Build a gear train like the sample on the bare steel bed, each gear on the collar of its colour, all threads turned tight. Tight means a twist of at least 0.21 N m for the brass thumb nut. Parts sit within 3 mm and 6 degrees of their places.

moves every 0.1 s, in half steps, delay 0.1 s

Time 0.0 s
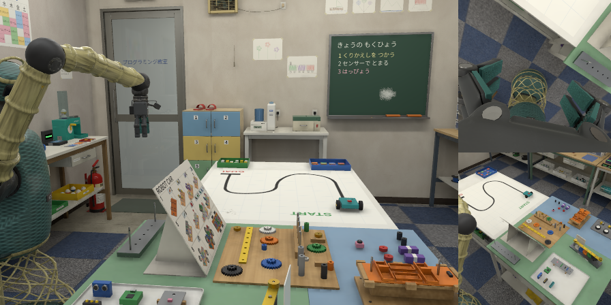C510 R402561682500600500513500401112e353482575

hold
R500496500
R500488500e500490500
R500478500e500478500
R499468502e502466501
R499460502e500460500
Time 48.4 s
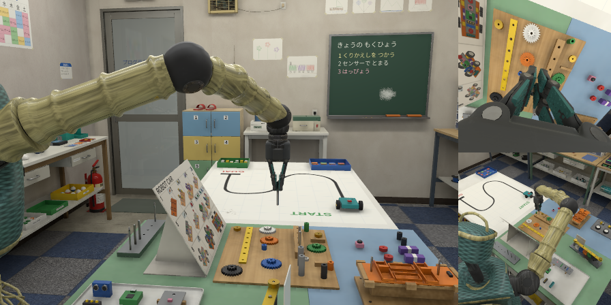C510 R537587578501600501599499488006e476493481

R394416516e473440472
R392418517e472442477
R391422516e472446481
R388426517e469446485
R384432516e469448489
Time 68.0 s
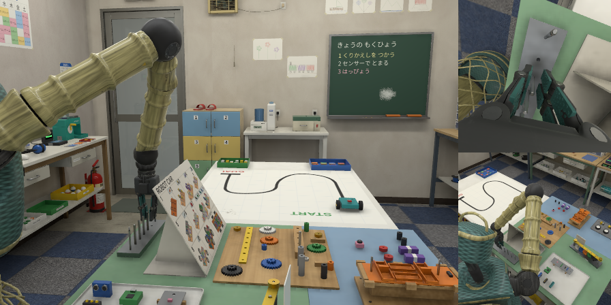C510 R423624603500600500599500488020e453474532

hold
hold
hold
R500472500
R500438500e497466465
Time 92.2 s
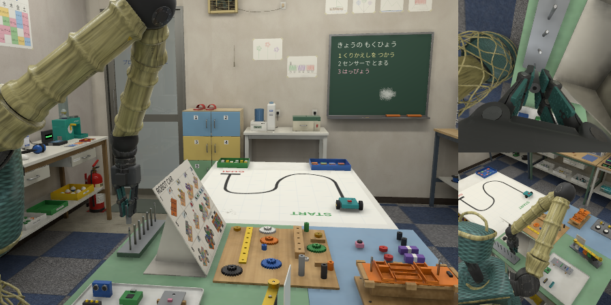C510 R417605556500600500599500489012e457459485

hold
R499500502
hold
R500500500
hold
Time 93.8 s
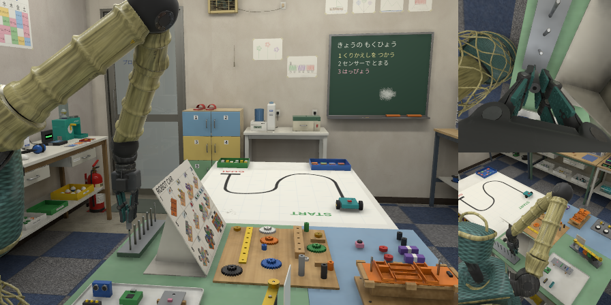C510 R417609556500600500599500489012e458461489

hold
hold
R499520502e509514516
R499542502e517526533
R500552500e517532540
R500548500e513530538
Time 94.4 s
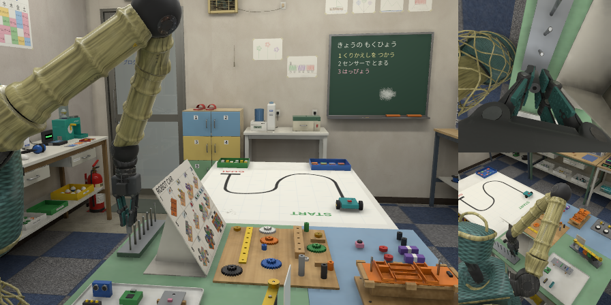C510 R417613556500600500599500489012e460464492

R498542499e513530530
R498536499e512528525
R500528500e509522518
R500522500e508518513
R498516499e508514510
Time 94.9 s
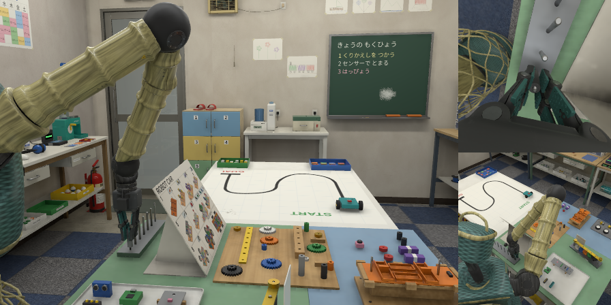C510 R417625557500600500599500489012e463472501

R498512499e504510508
Re502506504
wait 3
R500500500500500500514
hold
hold
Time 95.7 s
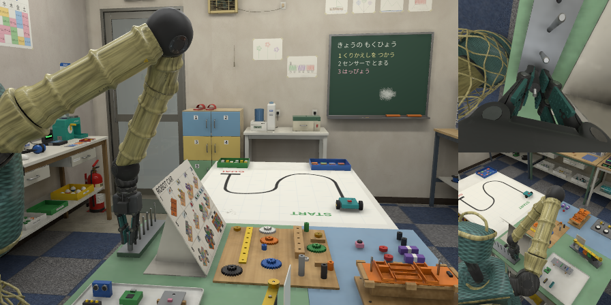C510 R417627556500600500599500489012e464473502

hold
hold
hold
hold
hold
R499472502
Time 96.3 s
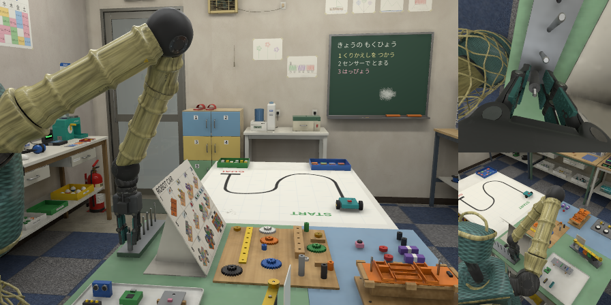C510 R417627556500600500599500489027e464473502

R499438502e477450463
R497404501e467432435
R498384499e460430411
R500372500e458434397
R502370501e463448394
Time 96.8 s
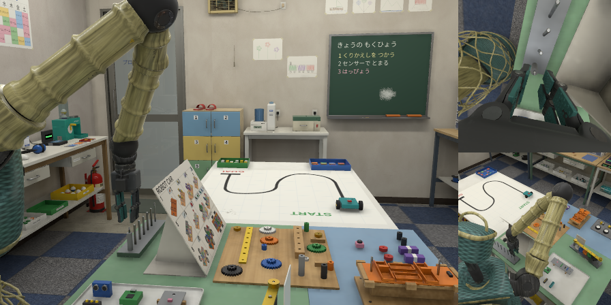C510 R417605556500600501599500489027e457460489

R507370500e467462391
R516374498e469476391
R534386492e477492391
R559400484497500501503e484508394
R585420477e494524400
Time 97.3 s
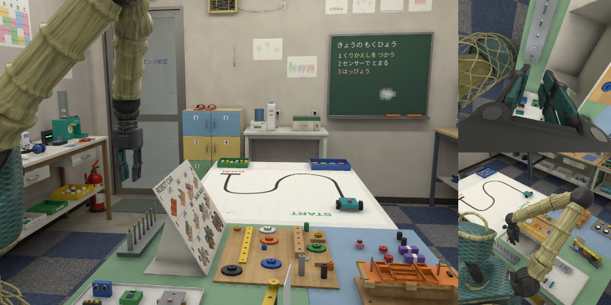C510 R423572555500600501599500489027e448451458

R605440472e503534408
R618462468500500500500e509542422
R623482466e512546436
R627498464e514548449
R629510465e517546461
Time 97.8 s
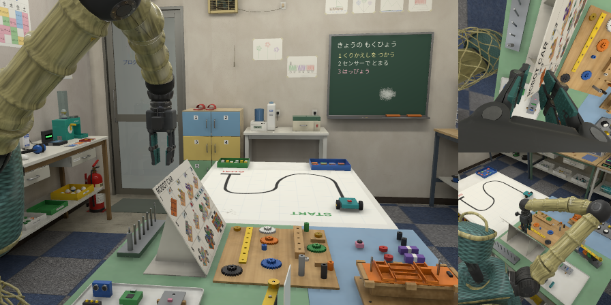C510 R452560546499600501599501489029e449461434

R627520464e519544472
R625528463e519542479
R624534465e521540487
R621540465e520538492
R621544465e523538498
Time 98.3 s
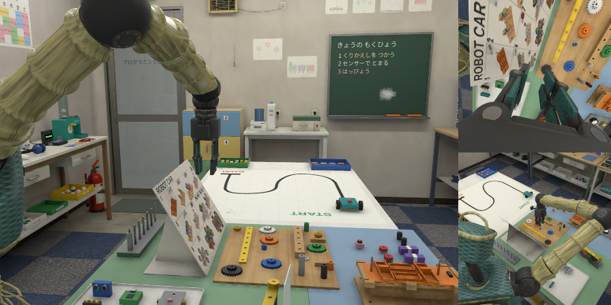C510 R489567536499600501599501489029e456475425

R620548464e524536504
R617554465e525536509
R616558467e527536518
R615562468e527536520
R612566469e530536527
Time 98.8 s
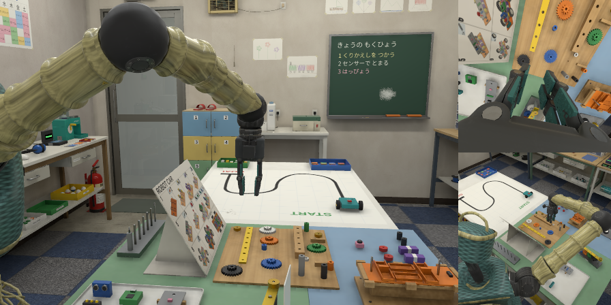C510 R517580528498600501599502489029e461484427

R608570468e531538530
R602574469e530538534
R590576473e530542534
R575574478e528542533
R555572482e523538530
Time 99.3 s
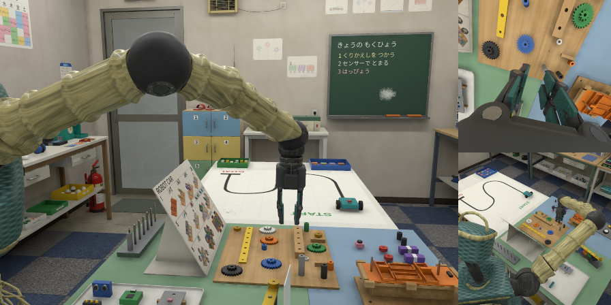C510 R544599520498600500599502489029e469494436

R537570488e519534525
R519560493e515528517
R507550497e511522512
R500536500499500497500e506514506
R499524502
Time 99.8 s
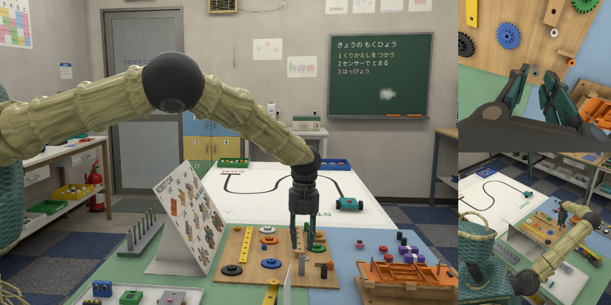C510 R551615517499600500599501489029e474503442

R499510502
hold
hold
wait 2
R497516501
R498530499
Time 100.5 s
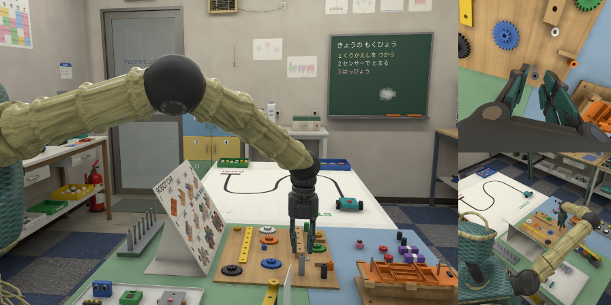C510 R551617518500600500599500489029e475504443

R500536500
R500530500
R497528501
R499522502
R500518500
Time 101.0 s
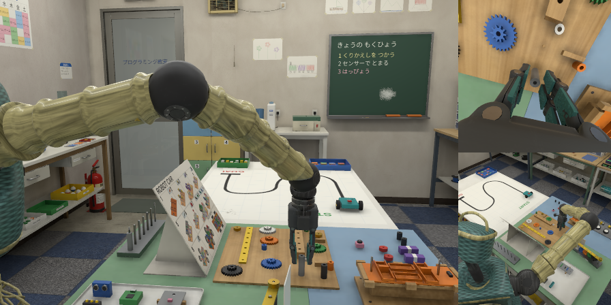C510 R551626518500600500599500489029e476507446

R500514500
R497508501
hold
hold
R500498500500500500470
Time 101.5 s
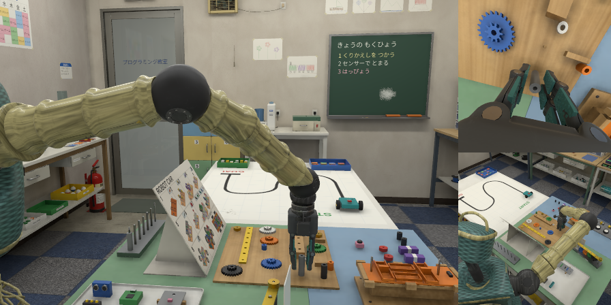C510 R551629518500600500599500489029e477508447

hold
hold
hold
hold
hold
R499474502e495494489
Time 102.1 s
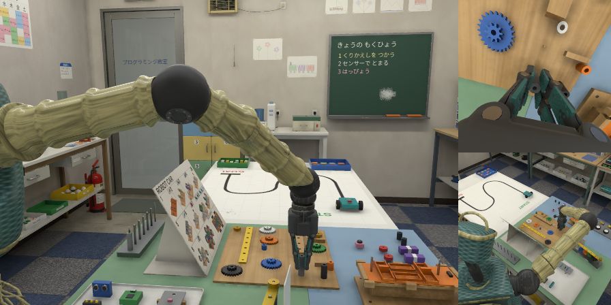C510 R551629518500600500599500489012e477508447

R498446503e491482482
R486426510e486468481
R471418522e484458484
R452414540e482452491
R437408554e482448495
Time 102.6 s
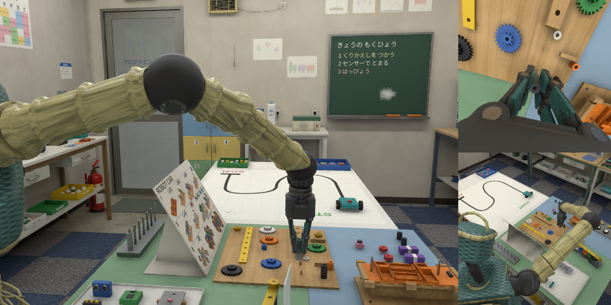C510 R547613521500600501599500489012e473499442

R426412561e482446502
R421416565e483448508
R419422568e483448515
R417426570e484450521
R415430571e483450525
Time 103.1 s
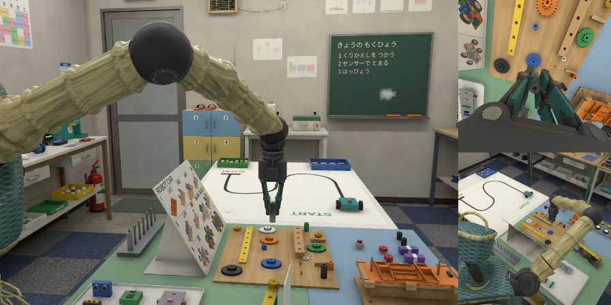C510 R527591537501600500599499489012e468485444

R414432572e483450529
R412434574e483452532
R410436574e483452539
R409440576e483452544
R408444578e482454548
